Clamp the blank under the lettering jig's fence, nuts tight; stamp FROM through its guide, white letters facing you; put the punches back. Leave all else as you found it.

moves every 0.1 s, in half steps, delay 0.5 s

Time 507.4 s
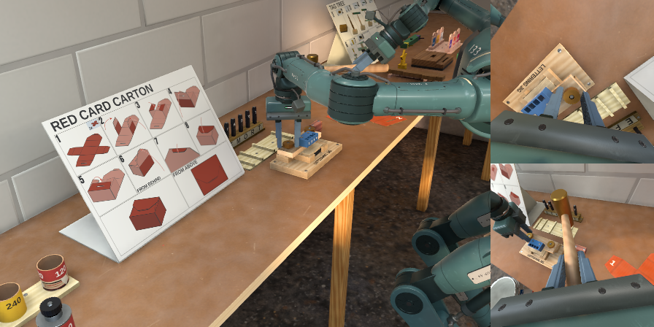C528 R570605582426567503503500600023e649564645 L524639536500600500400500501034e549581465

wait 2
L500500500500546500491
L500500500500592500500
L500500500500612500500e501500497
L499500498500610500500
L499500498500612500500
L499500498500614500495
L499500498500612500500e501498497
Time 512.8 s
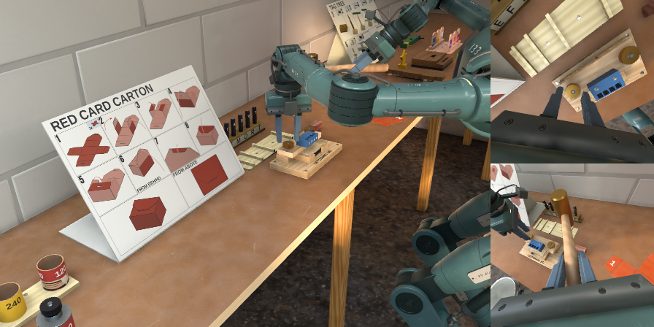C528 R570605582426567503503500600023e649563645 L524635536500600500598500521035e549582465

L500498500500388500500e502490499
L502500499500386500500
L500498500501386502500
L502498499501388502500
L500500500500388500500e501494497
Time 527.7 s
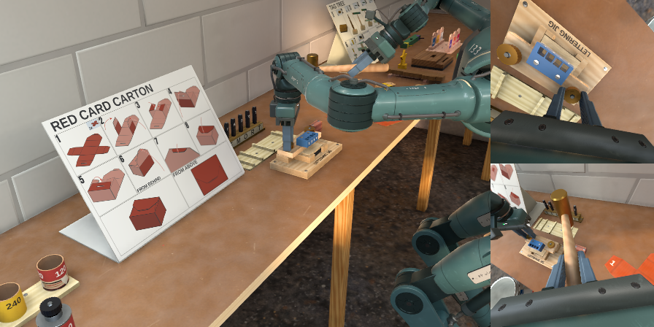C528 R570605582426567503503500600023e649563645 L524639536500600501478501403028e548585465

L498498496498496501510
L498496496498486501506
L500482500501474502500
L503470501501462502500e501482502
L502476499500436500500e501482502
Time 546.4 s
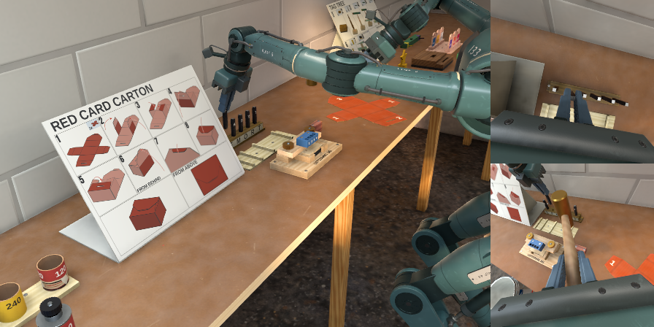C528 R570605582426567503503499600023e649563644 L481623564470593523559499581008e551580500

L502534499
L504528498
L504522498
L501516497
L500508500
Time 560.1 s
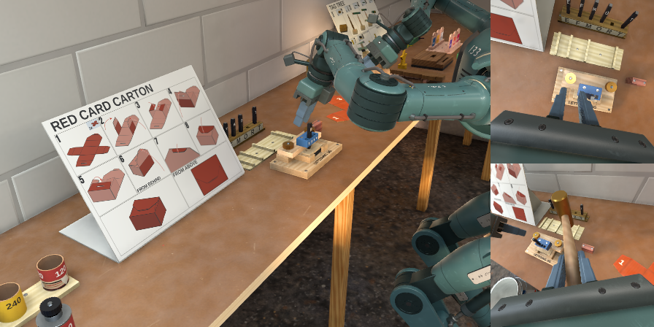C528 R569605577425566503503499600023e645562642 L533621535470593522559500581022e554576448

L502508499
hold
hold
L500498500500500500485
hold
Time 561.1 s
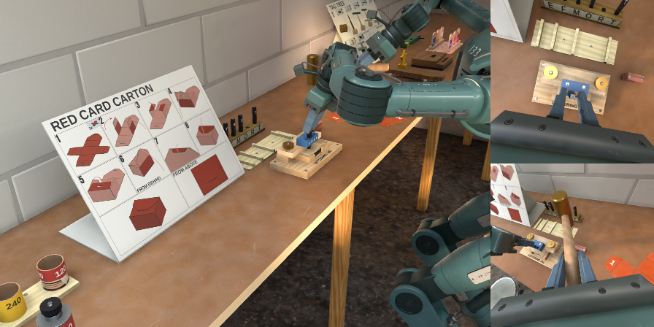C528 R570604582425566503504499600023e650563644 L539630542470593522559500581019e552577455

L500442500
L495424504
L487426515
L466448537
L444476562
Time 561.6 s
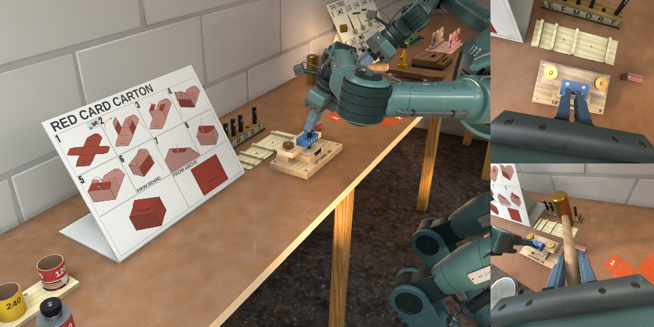C528 R570604582425566503504499600023e650563644 L538630542470593522559500580009e552577455

L433496573e488492573
L430500574501500502500
L430498574
L430500574
L431500576
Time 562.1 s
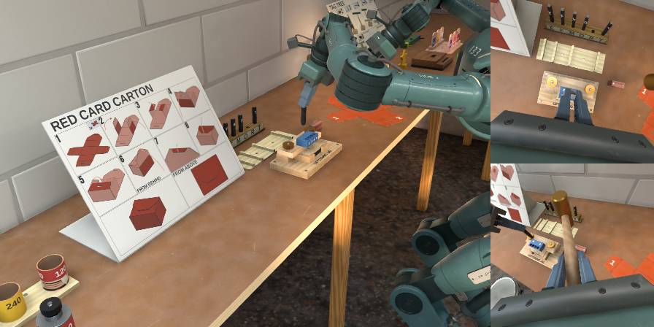C528 R570604582425566503504499600023e650563644 L533613547470593522559500580009e552572459

L431500576
L433500573
L437504567501498502500
L449516553
L464532538
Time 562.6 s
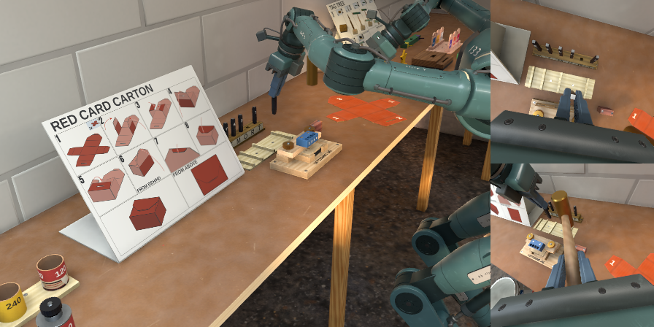C528 R570604582425566503504499600023e650563644 L515613567470593522559500580009e549571480

L478542520
L491546508e502520510
L496532502e498510496
L500514500
hold
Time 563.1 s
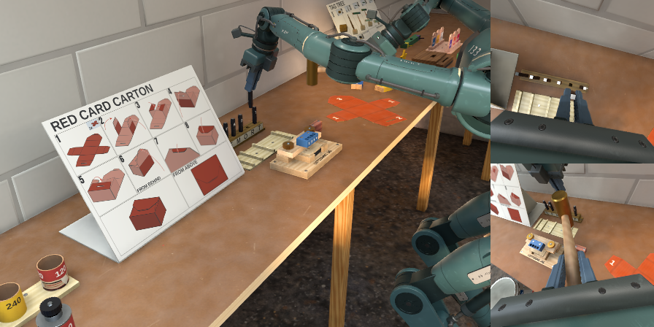C528 R570604582425566503504499600023e650563644 L499615584470593522559500581009e554575507

hold
hold
L503522497503500501500
L505542496
L503544497
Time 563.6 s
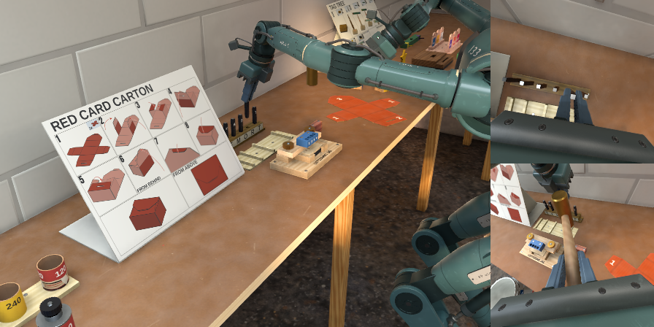C528 R570604582425567503504499600023e650563644 L497623586469592522559500581009e556579511

L502528499
L502514499
L502504499
hold
hold
L500510500
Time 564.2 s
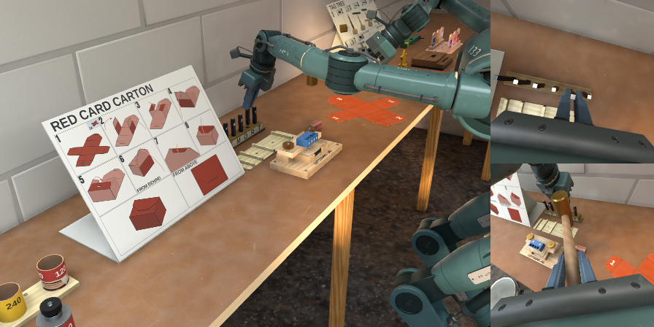C528 R570604582425567503504499600023e650563644 L497630586469592523559500581009e554582508

L500520500
L502522499
L502516499
hold
L502502499
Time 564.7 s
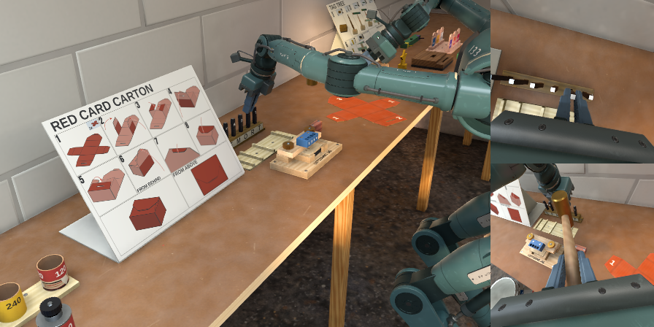C528 R570604582425566503504499600023e650563644 L498632586469592523559500581009e554583508

hold
hold
L502500499500502500514
hold
hold
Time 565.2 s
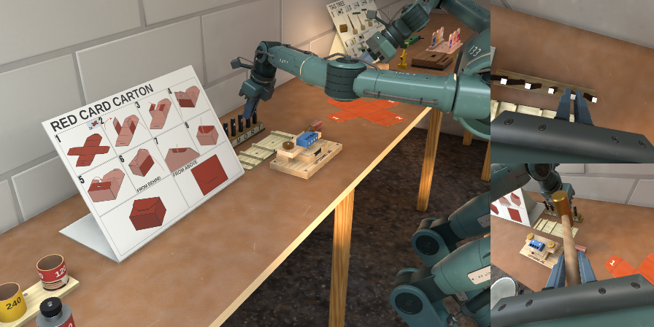C528 R570604582425567503504499600023e650563644 L497636586468592523559500581009e553586508

hold
hold
hold
hold
hold
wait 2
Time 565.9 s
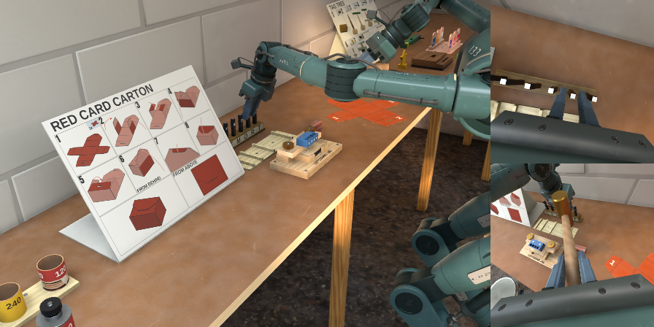C528 R570604582425567503504499600023e650563644 L498637586469592524559500580023e553586508

hold
hold
hold
hold
L500480500
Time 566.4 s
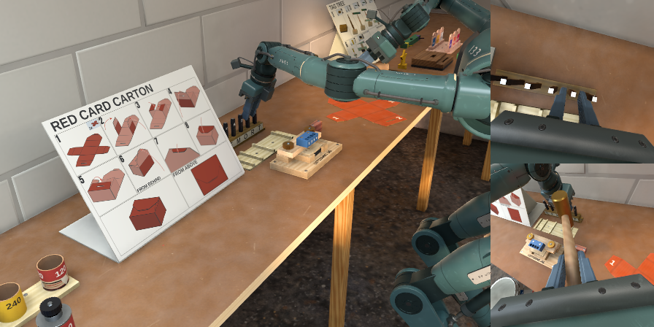C528 R570604582425566503504499600023e650563644 L498636586469592524559500580023e553586508

L498460496
L487456484499500498500
L474470470
L472490466
L477504473
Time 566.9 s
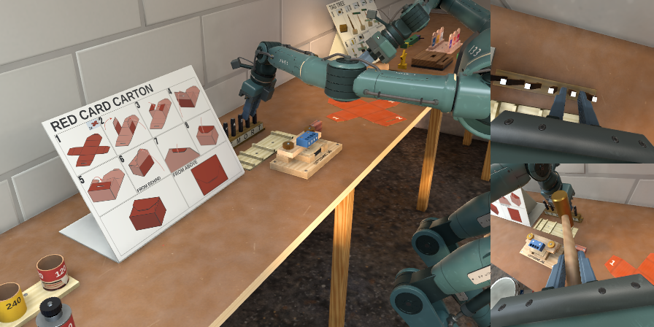C528 R570604582425566503504499600023e650563644 L498636586469592524559500580023e553586508

L487508484
hold
hold
hold
hold
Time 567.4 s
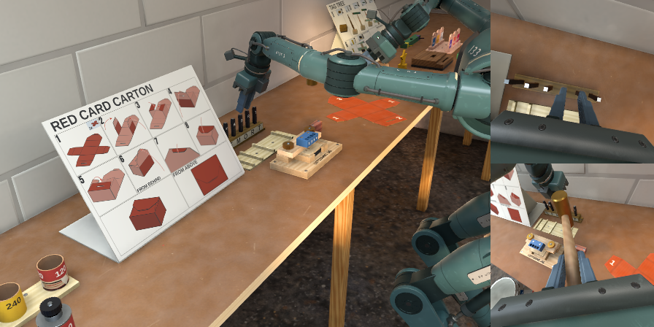C528 R570604582425566503504499600023e650563644 L493629581469592523559499581023e553583506

hold
hold
hold
hold
hold
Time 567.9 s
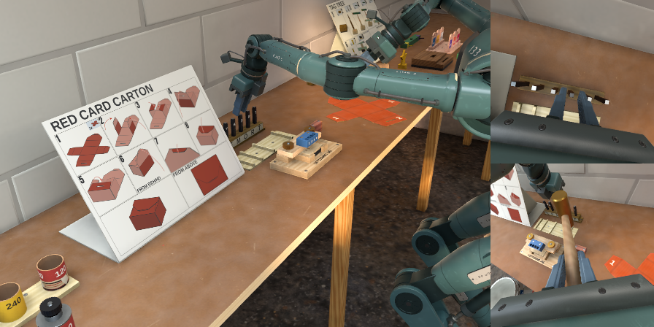C528 R570604582425566503504499600023e650563644 L491630579469592523559499580023e552583505

hold
L502510499497500499500
L502522499497498499500
L500528500e502506504
L500524500500498500500
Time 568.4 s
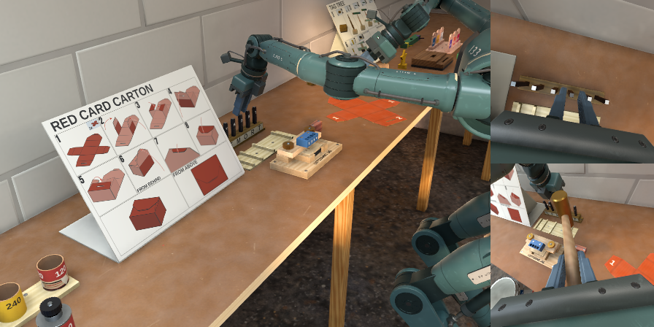C528 R570604582425566503504499600023e650563644 L492630579469592523559499580023e552583505

L502512499500498500500
L503506501
L500500500
hold
hold
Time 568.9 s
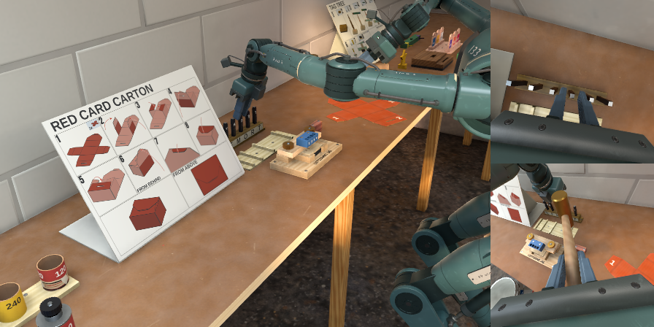C528 R570604582425566503504499600023e650563644 L492634579470593522559500581023e553585506

hold
L502498499500500500485
hold
hold
hold
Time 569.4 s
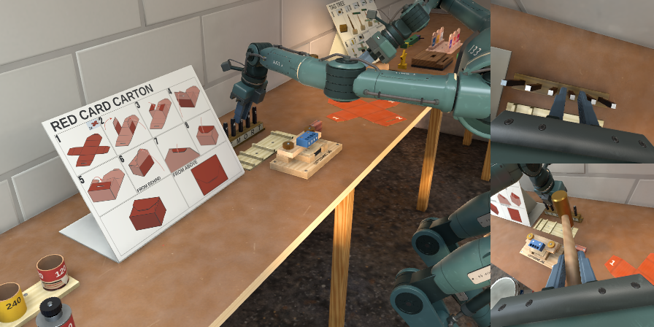C528 R570604582425567503504499600023e650563644 L492636579470593522558500582023e553585506

hold
hold
L500498500500500500497
hold
hold
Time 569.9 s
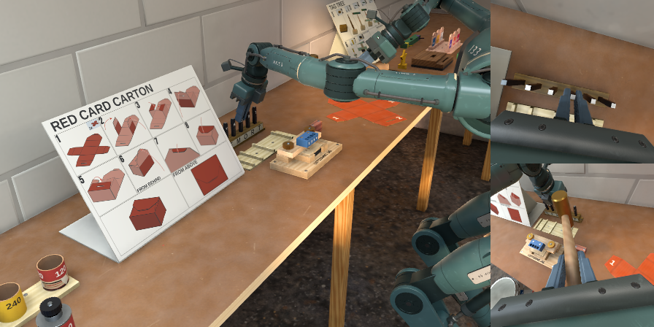C528 R570604582425567503504499600023e650563644 L492636579470593522558500582009e553585506

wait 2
L500470500
L500438500
L504416498
L512416493
L528422479
L548436466e484458428
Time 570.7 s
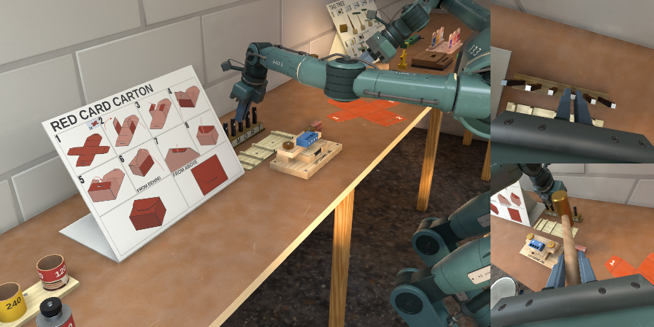C528 R570604582425567503504499600023e650563644 L492636579470593521558500581008e553585506

L568460451e482464403
L583484440500502500500
L589498435
L590500437
L590500437
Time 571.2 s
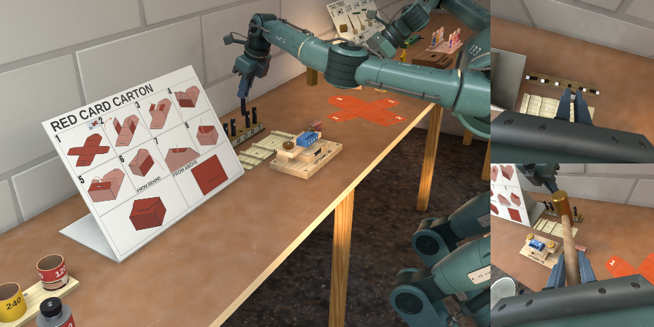C528 R570604582425567503504499600023e650563644 L496616576470593521558500581008e553576503

L590502437e506494423
L590502437500502500500e510492428
L587502440e511498434
L571506452e509502450
L548510466e507502466
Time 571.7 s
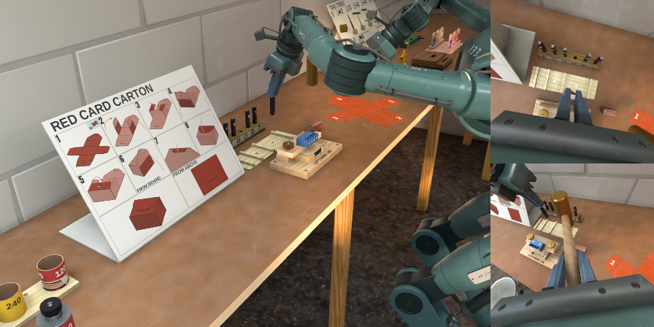C528 R570604582425567503504499600023e650563644 L517612561469593522559500581008e549571477

L525510483
L510504493
hold
hold
hold
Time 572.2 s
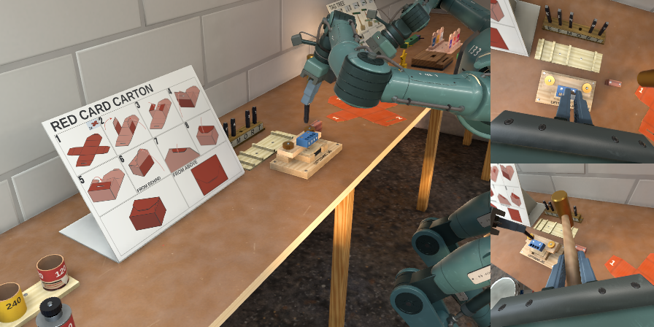C528 R570604582425566503504499600023e650563644 L538613546469592522559501580008e551570460

L502522499501500497500
L504542498500500496500
L501542497
L500528500
L502514499
hold
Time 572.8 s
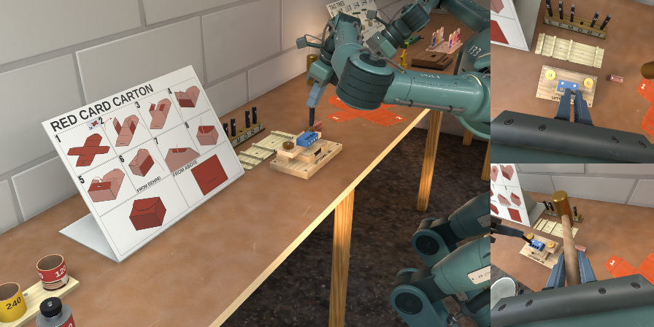C528 R570604582425566503504499600023e650563644 L540614545470593522559500580008e552571458

hold
L502510499
L502522499
L502528499
L502528499
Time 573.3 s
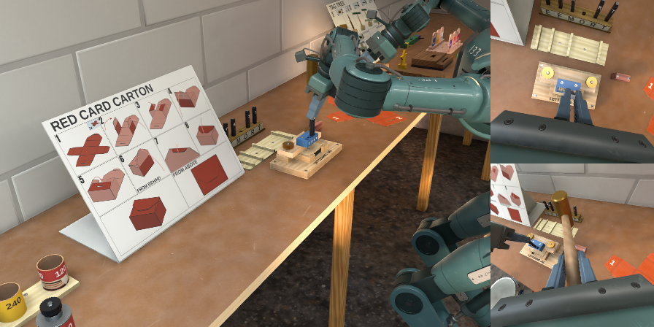C528 R570604582425566503504499600023e650563644 L540622545471593522559499580008e551575457

L502522499
L502516499
L502508499
hold
hold
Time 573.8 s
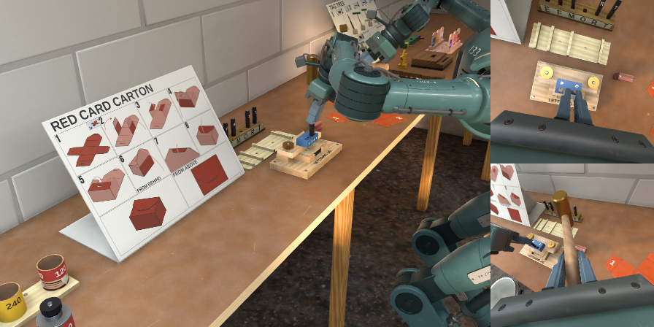C528 R570604582425567503504499600023e650563644 L540626545471593522559499580008e551576457

L500500500500500500500
hold
hold
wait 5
L500500500500500500514
hold
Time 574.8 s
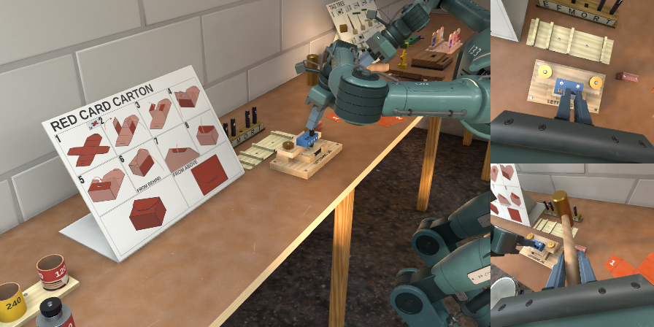C528 R570604582425566503504499600023e650563644 L540629545471593522559499580008e551578457

hold
L502498499
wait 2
L500494500
L501472497
R499492494501500506500 L497450493
R496486467501500513500 L477454467
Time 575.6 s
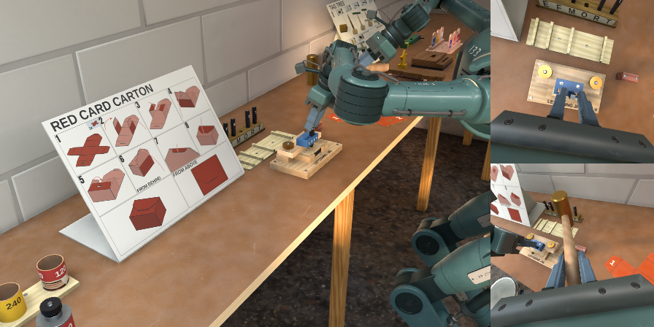C528 R570604582425566503504499600023e650563644 L540629545471593522559499580022e551578457

R490480437501500517500 L458476438
R486474408501498522500 L446490421
R484472398501498523500 L444496422
R483472396500498524500 L451500432e526508445
R484474398499498522500e429474411 L461502445
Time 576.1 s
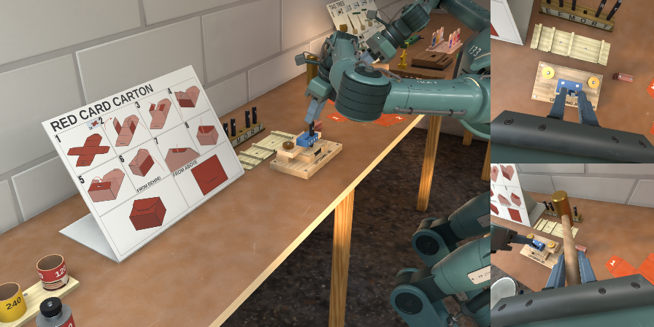C528 R570604581425566503504499600023e649563644 L539623544471593522559499580022e551576456

R487474410500498520500 L477500468
R490478428501498517500
R493484459499500513500
R498492486500500509500
hold
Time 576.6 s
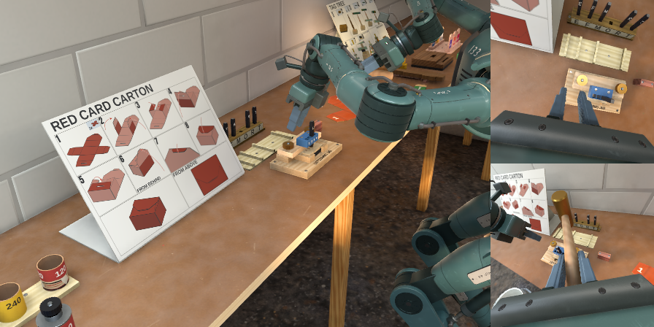C528 R566599557416553504504499600023e631558629 L526621525471593523559499580022e558579440

hold
R501494502
hold
hold
R501492502
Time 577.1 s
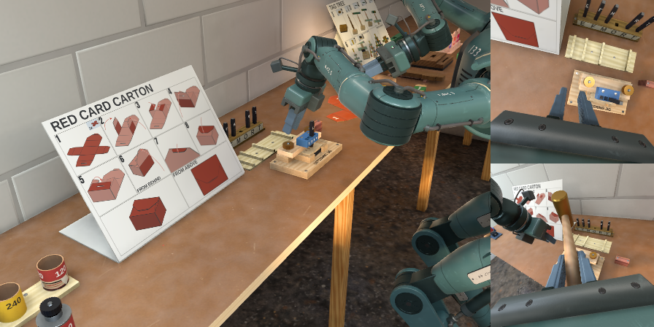C528 R564596544412547503504500600023e621554614 L524621522471593522559499580022e559579437

hold
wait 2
R513650499499500457500
R525772498498500416500
R525704498
R513530499500500489500
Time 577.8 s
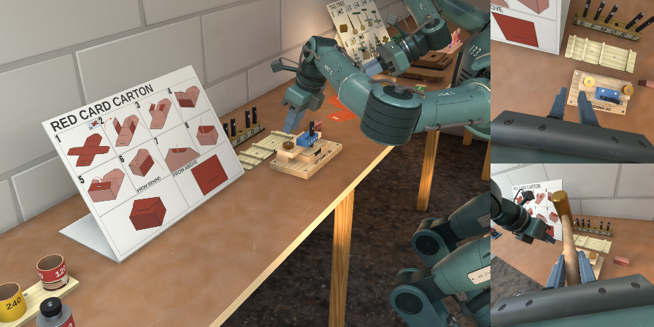C528 R564596544412547503504500600023e621554615 L524621522471593522559499580022e559579437

R504468500501500506500
hold
R500494500
hold
R500490500500500504500
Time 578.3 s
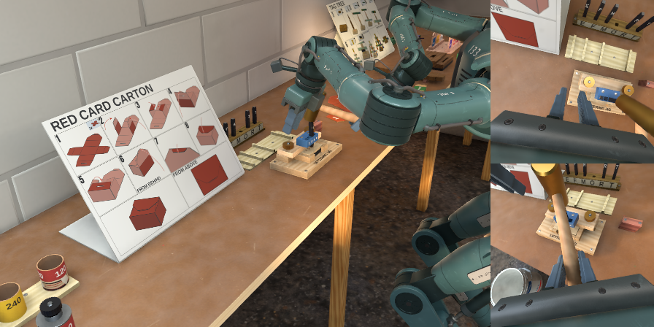C528 R566631544433575503504499600023e614570614 L524621522471593522559499580022e559579437

R497468499501500513500
R494442501501500522500
R495426502500500526500
R496424511500500526500
R500438539
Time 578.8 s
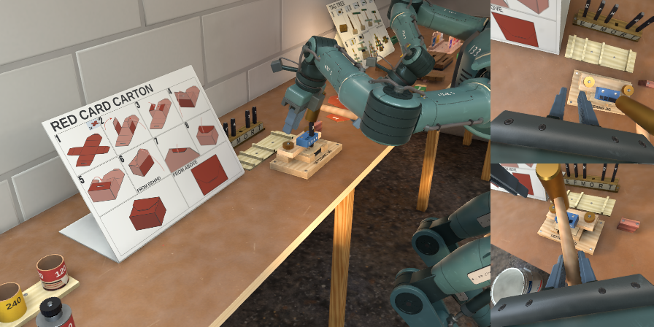C528 R567627544433574503504499600023e615568614 L524621522471593522559499580022e559579437

R504452570500500511500 L503498503
R510468594500502504500 L517498523
R513474599501502502500 L533498545
R513474599502502499500 L543500560
R512476597 L550500565
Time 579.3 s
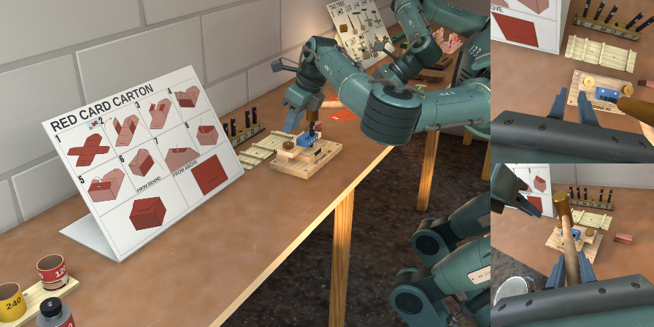C528 R566615545423564503504499600023e618562615 L524621522471593522559499580022e559579437

R511478585501502502500 L551498567
R511482570 L548500564e481482561
R506486539502500504500 L536516548
L521532528
L509542511
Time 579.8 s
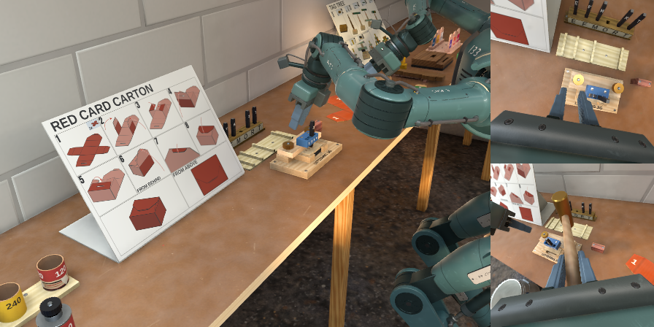C528 R568606568423564503503499600023e636561635 L530621530471593522559499580022e556578444

L503540503
L502526499
hold
hold
hold
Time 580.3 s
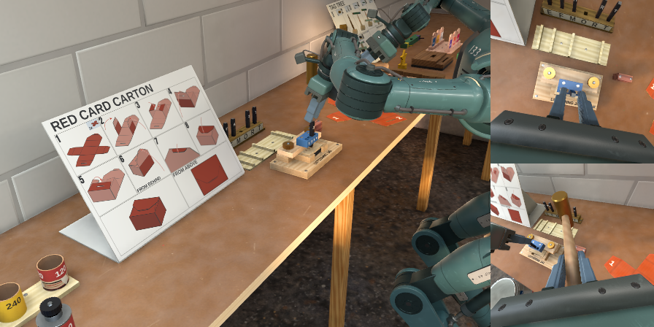C528 R570604582425566503504499600023e650563644 L540624544471593522559500581022e551576457

hold
L500500500500500500485
hold
hold
L502498499
hold
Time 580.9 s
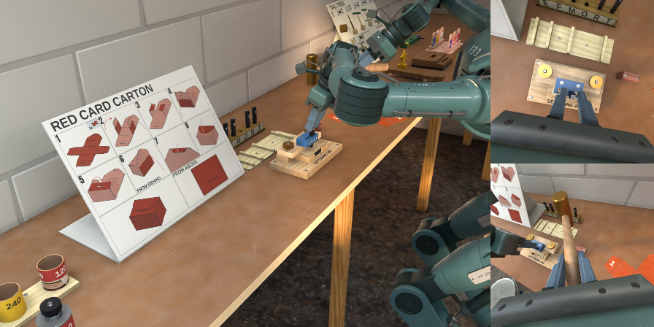C528 R570604582425566504504499600023e650562644 L540630545471593522559499580022e551578457

hold
L502466499
L498434501
L489420509
L472428521e501464523
L443454540
L420482557
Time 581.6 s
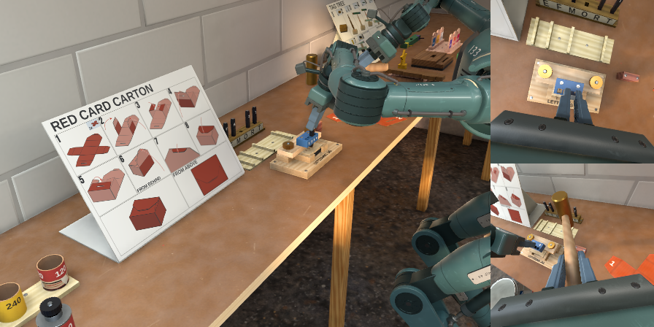C528 R570604582425566504504499600023e650562644 L540630545471593522559499580008e551578457

L409498566
L407500567
L407498567
L408500564501498502500e502502591
L410500563e510502594
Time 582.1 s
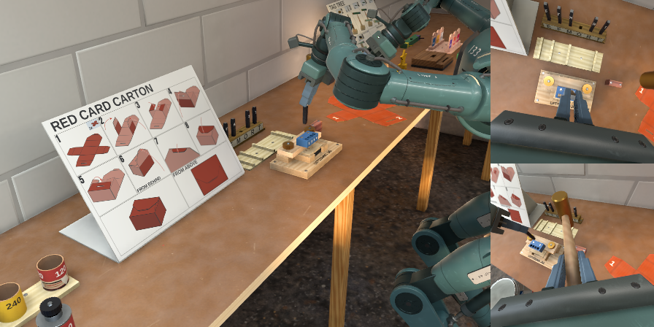C528 R570604582425566504504499600023e650562644 L534613549471593522559499580008e551571462

L415500561e518504601
L427514552
L441530541
L463544525
L483550512
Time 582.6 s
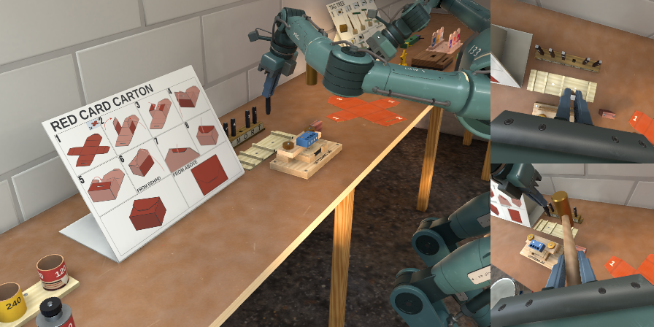C528 R570604582425566504504499600023e650562644 L510613566472593522559499581008e549573483

L495538502
L500516500
hold
hold
hold
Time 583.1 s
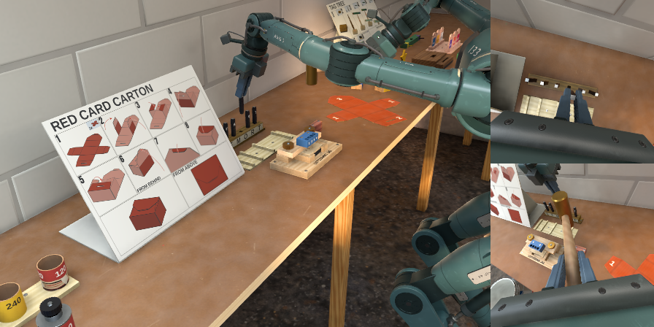C528 R570604582425566504504499600023e650562644 L493618578471593522559499581008e554577507

L501514497
L503528497501500502500
L503534497
L502530499
L502524499
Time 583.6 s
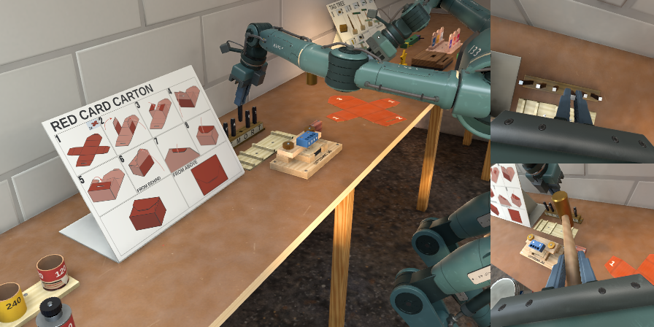C528 R570604582425566504504499600023e650562644 L492623579470593522559499581008e554580507

L502516499
L502508499
hold
hold
hold
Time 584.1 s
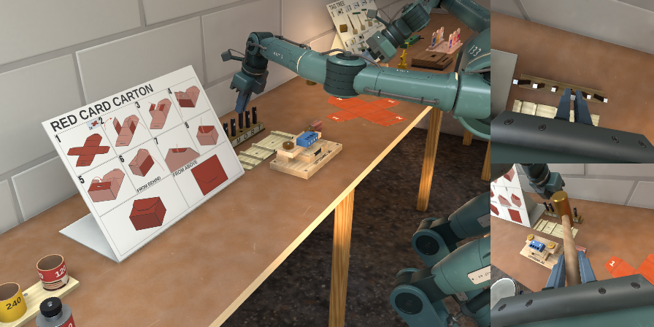C528 R570604582425566504504499600023e650562644 L492629578470593522559500581008e552583505

L500510500
L500520500
L502522499
L502516499
hold
hold
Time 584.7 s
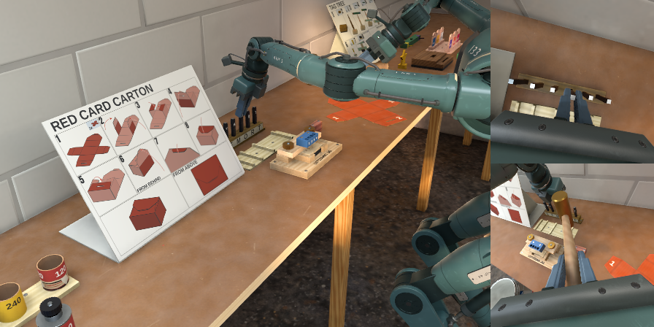C528 R570604582425566504504499600023e650562644 L492632578470593522559499581008e552584504

hold
L502500499498500501514
hold
hold
hold
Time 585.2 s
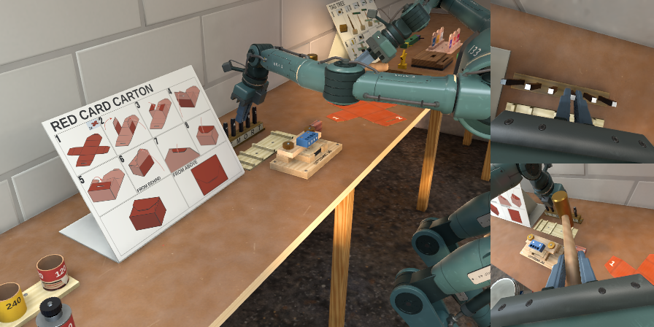C528 R570604582425566504504499600023e650562644 L492636579470592523559499581008e552586504

hold
hold
hold
L500478500
L498460496
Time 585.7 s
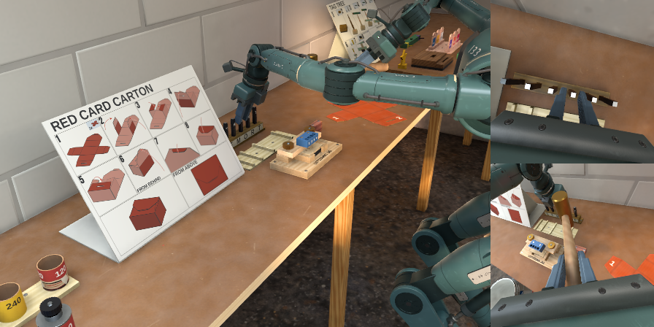C528 R570604582425566504504499600023e650562644 L492637578469593522559500581022e552586504

L487456484
L476470469
L472490466e495490485
L476506471
L487506484
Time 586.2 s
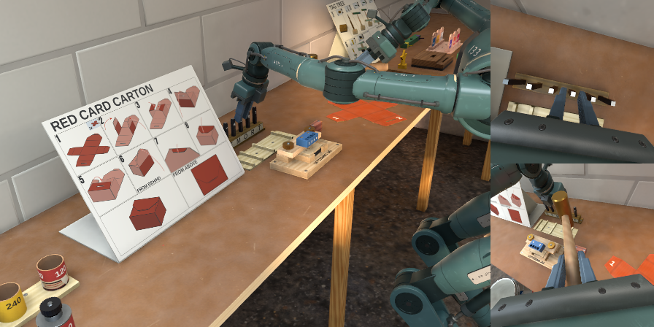C528 R570604582425566504504499600023e650562644 L492634579469593522559500581022e552586504

L496502495502502499500
hold
L500500500500500500500
hold
hold
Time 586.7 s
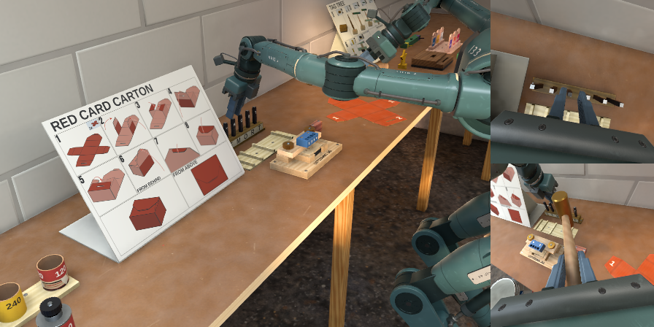C528 R570604582425566504504499600023e650562644 L486630572469593522559500581022e551583502

hold
L502510499
L502522499500498500500
L501530497
L500526500500498500500
